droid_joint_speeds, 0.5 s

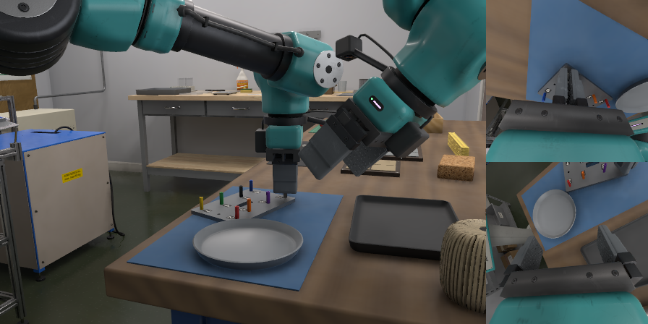R joints -4 48 71 25 68 89, 703 -133 113, -13 67 -73, 98 -1 -18, 94. L joints -19 75 39 -20 74 -36, 825 17 30, 0 0 -100, -88 -47 0, 5. Camera 249 -349 224, 77 60 -22, 62 -79 -2

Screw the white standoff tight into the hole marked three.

[0.00, 0.00, 0.00, 0.00, 0.00, 0.00, 0.00, 0.00, 0.00, -0.01, 0.00, 0.01, -2.00, 0.96]
